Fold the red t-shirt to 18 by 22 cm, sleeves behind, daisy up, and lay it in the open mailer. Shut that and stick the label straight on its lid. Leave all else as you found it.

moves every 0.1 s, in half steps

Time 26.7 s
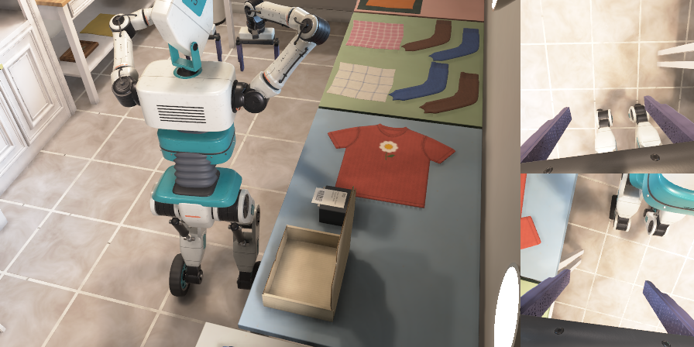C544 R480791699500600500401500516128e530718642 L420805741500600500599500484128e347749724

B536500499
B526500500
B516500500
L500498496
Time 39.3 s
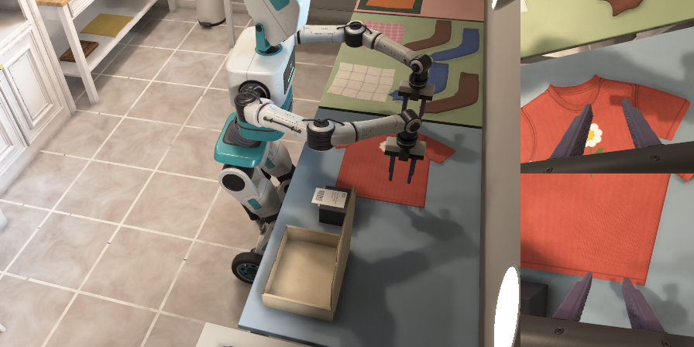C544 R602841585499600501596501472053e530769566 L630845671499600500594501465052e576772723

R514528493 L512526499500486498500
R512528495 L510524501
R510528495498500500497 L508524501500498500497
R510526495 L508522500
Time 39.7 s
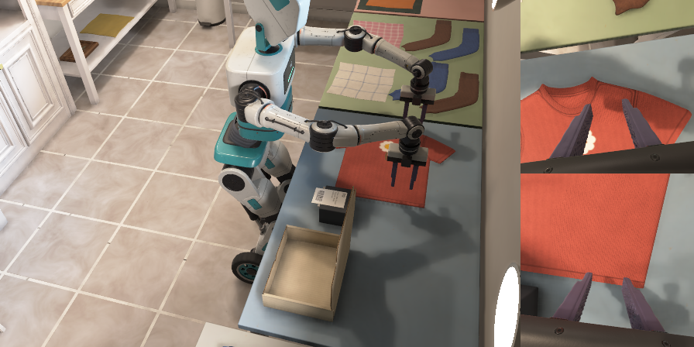C544 R605848583499600500596501472053e532772568 L633851672500600500596500472052e576775720

R510524495 L508518500
R508522496 L506516500
R506520498 L506516500
R504520498 L506514500
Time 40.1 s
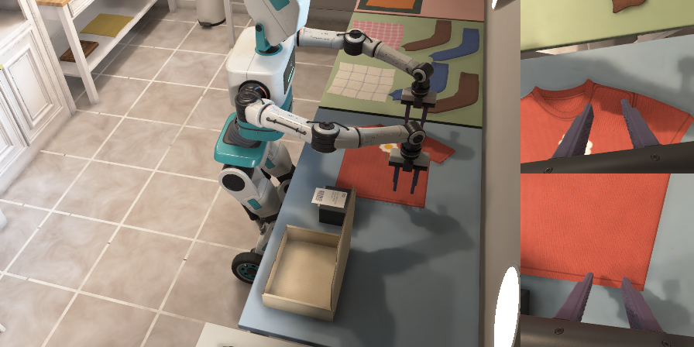C544 R607853582499600500596501472050e534775570 L634855672500600500596500472049e575778718

R504518498 L504512500
R504516500 L502512498
R504514500 L502512500
R502514498 L502510500
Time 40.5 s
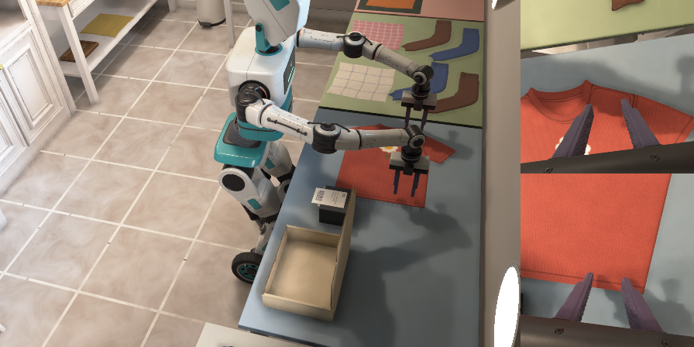C544 R608857582500600500596500472050e535777571 L634858672500600500596500472049e575780716

R502512498 L502508500
R502512500 L500508500
R502510500 L500508500
R500506500
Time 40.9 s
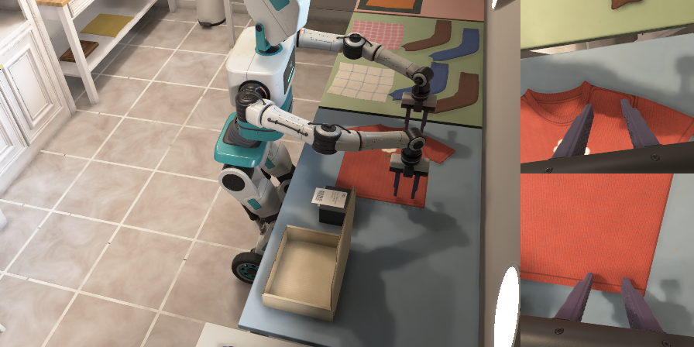C544 R608859582500600500596500472050e535778572 L635859672500600500596500472049e575781715

R500502500
hold
hold
R500504500 L500504500
R500506500 L500506500
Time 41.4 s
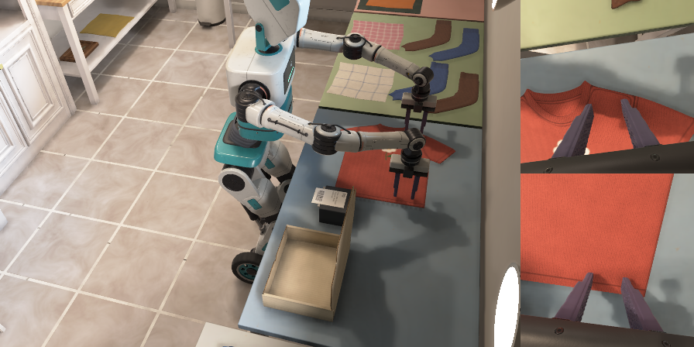C544 R608860582500600500596500472050e535779572 L635860671500600500596500472049e575781715

R500512500 L500512500
R500516498 L500516500
R500518498 L500518500
R500516500 L502516500
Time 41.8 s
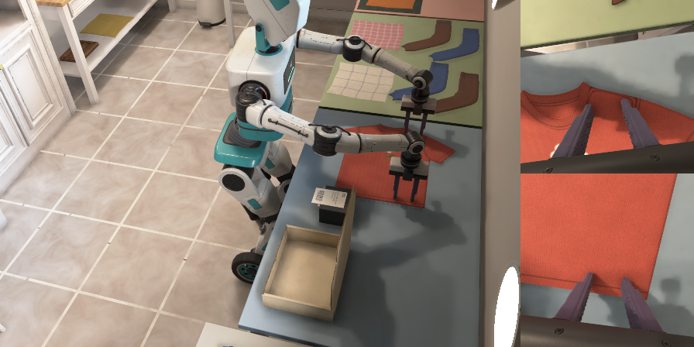C544 R608863582499600500596500471050e535780572 L635863671500600500596500472049e574783714

R500512500 L500512500
R500508500 L500508500
hold
hold
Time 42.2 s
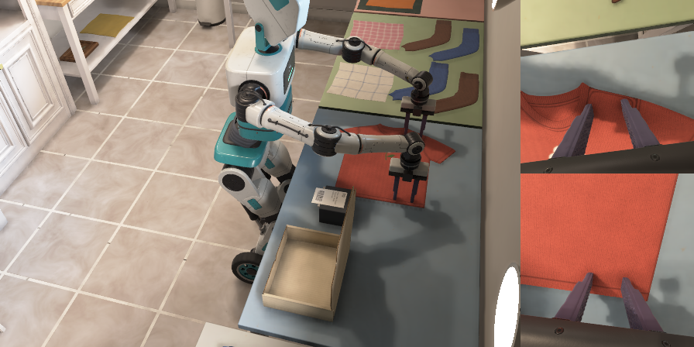C544 R608864582500600500596500471050e535781573 L635864671500600500596500472049e574784713

R500506500500500500493 L500504500500500500494
hold
hold
hold
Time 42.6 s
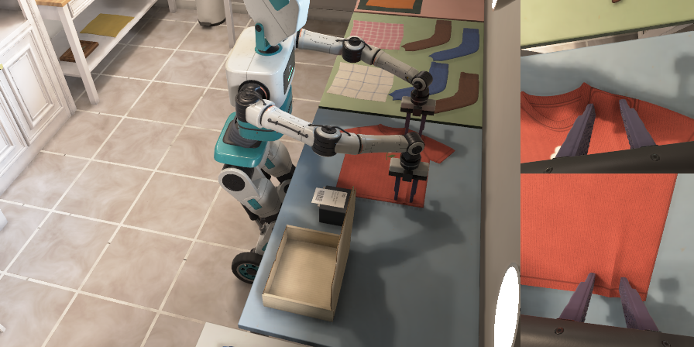C544 R608864582500600500596500471043e535781572 L635864671500600500596500472043e574784714

R500506500500500500494 L502504500500500500494
hold
hold
R498508500500500500494 L500504500500500500493
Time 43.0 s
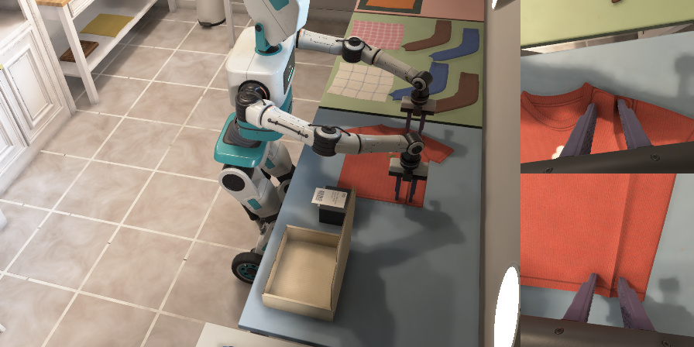C544 R608864582500600500596500471031e535781572 L635864671500600500596500472030e574784713

hold
hold
hold
R500506500500500502494 L502504500500500500495
hold
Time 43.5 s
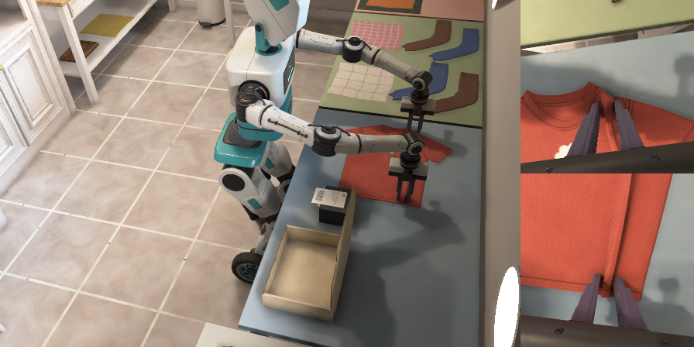C544 R608864582500600500596500471025e535781572 L635864671500600500596500472026e574784714

hold
hold
R498508498500500500494 L500504502500500500493
hold
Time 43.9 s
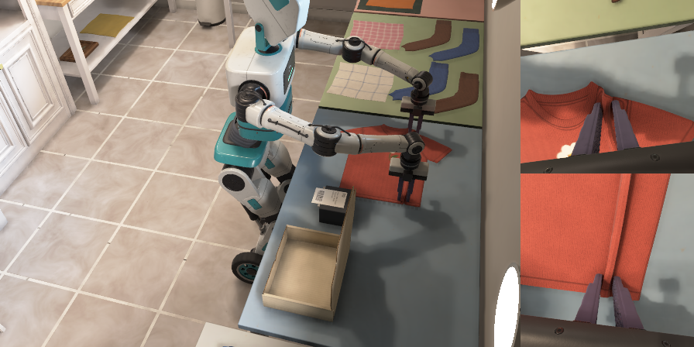C544 R608864582500600500596500471019e535781572 L635864671500600500596500471019e574784714

hold
hold
R498506498500500500493 L502504500500500500494
hold
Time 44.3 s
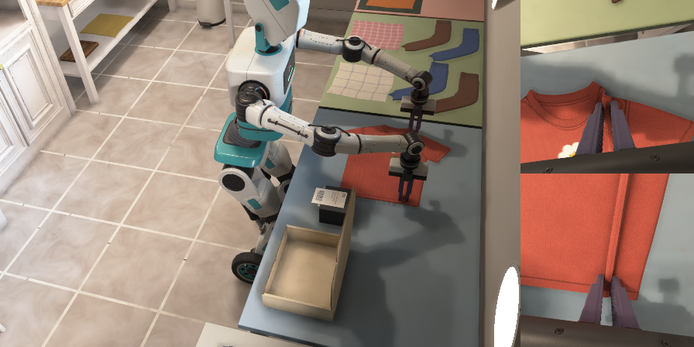C544 R608864582501600500596499472013e535781572 L635864671500600500596500472013e574784714

L500504500
R500508498500500502500
R500508498500500502494 L500504500500500500494
R498506500500500502494 L500504500500500500494
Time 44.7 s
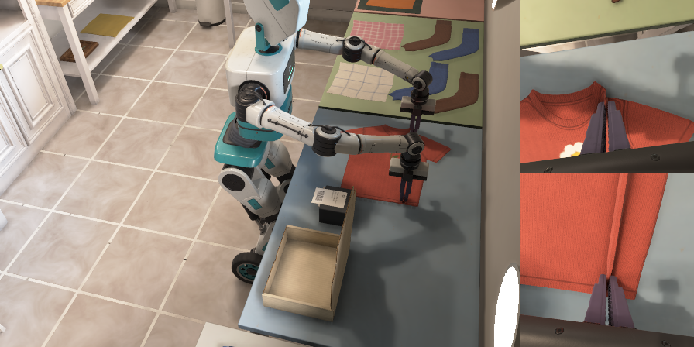C544 R608864582500600500596500471005e535781572 L635864671500600500596500471005e574784714

hold
R498508500
R498508500500500500500
hold
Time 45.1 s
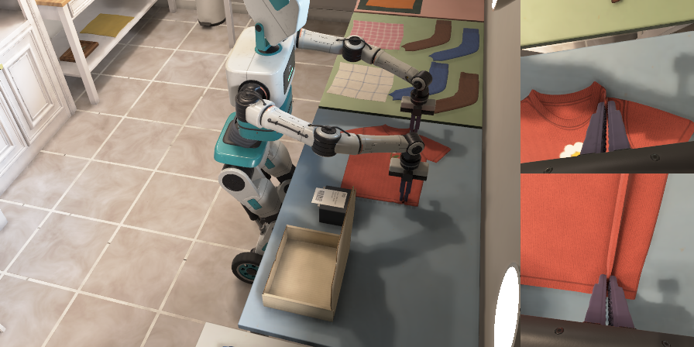C544 R608864582501600500596499471005e535781572 L635864671500600500596499471005e574784715

hold
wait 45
R498502500 L500500500
R498496500500500500500 L500494500500500498500
R498488498498500498495e491482491 L500486500
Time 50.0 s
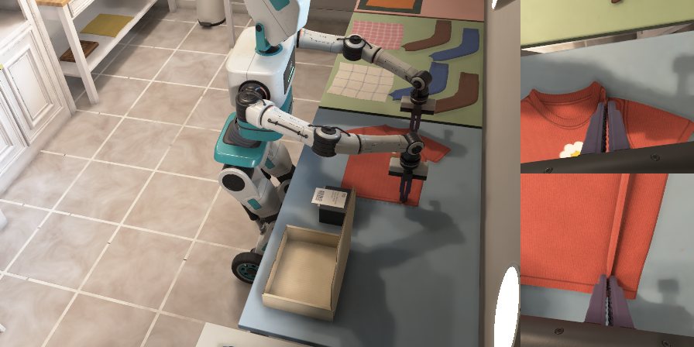C544 R608863582501600500596499472004e535780572 L635864671501600500596499471005e575783716

R498480498498500496500 L500480502500500496500
R500474500500500494500 L500474500498500494500
R500472502500500494500 L500472500498500494500
R502464500498500492500 L500466500498500494500
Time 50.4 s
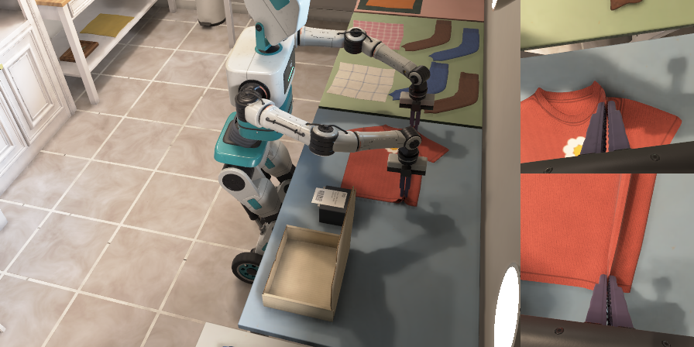C544 R608857582505600499596494472003e532776568 L635857671505600498596494471005e576779722

R500462500498500492500 L500460500498500492500
R500458500498500492500 L500458502498500492500
R500456500498500492500 L500456502498500492500
R500456500497500490500 L500456500498500492500e500466526
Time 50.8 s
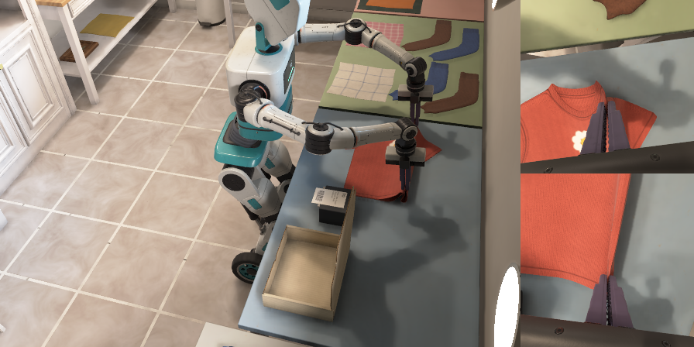C544 R608849582511599497595489472003e529771564 L635849672511599497595489472005e577773729

R500460500498500492500 L500460500498500492500e499470522
R500464500498500492500 L500464500498500492500e499474520
R500468500498500494500 L502468500498500494500
R500474498498500494500 L500474500498500496500
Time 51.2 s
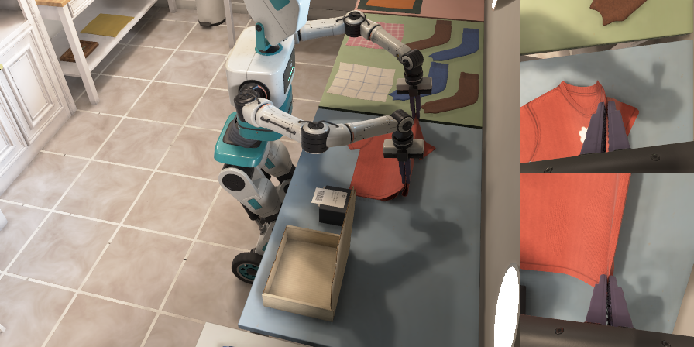C544 R608840582517598495594482472003e525767562 L635840671517598495594482472005e577766733

R500480500 L500480500500500496500
R500484500500500496500 L500484500500500496500
R500488500 L500486500
hold
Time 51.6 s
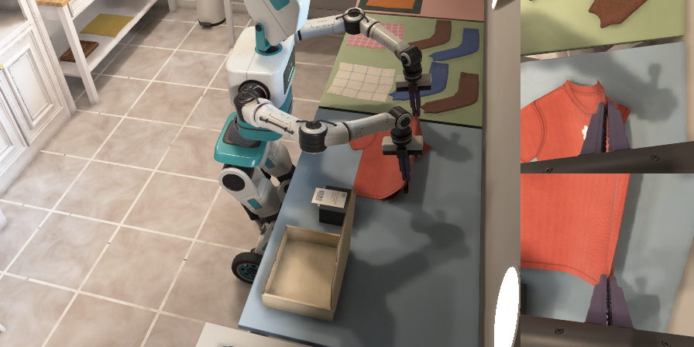C544 R608837582520598494594480472003e524766560 L635837671519598494594480472005e577764735

R500498500
hold
L500500500500500498500
hold
hold
